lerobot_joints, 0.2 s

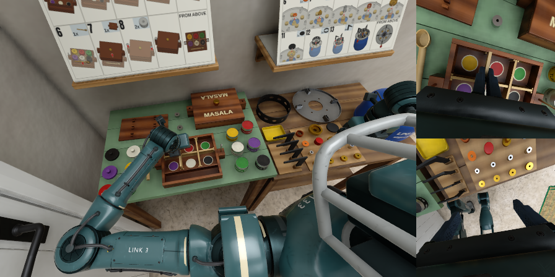R joints 108 57 -81 128 -67 102 -105, 320 -201 154, 0 0 -100, 0 -100 0, 110. L joints 111 90 -108 125 80 -72 -135, 411 376 57, 41 -5 -91, 12 -99 10, 5. Torso joints 234. Base. Camera 33 263 686, 54 -1 -84, -6 -100 -3
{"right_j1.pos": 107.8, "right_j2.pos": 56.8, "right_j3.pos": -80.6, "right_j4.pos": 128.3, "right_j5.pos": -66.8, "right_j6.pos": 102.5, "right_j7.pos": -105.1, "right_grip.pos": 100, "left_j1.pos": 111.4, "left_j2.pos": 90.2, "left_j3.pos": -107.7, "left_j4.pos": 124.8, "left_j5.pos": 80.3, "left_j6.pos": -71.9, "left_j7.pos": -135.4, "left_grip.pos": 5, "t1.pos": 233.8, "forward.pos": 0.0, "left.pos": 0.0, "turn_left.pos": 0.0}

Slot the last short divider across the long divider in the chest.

{"right_j1.pos": 107.8, "right_j2.pos": 56.8, "right_j3.pos": -80.6, "right_j4.pos": 128.3, "right_j5.pos": -66.8, "right_j6.pos": 102.5, "right_j7.pos": -105.1, "right_grip.pos": 100, "left_j1.pos": 111.1, "left_j2.pos": 89.7, "left_j3.pos": -107.9, "left_j4.pos": 124.2, "left_j5.pos": 80.1, "left_j6.pos": -71.6, "left_j7.pos": -135.6, "left_grip.pos": 0, "t1.pos": 233.9, "forward.pos": 0.0, "left.pos": 0.0, "turn_left.pos": 0.0}
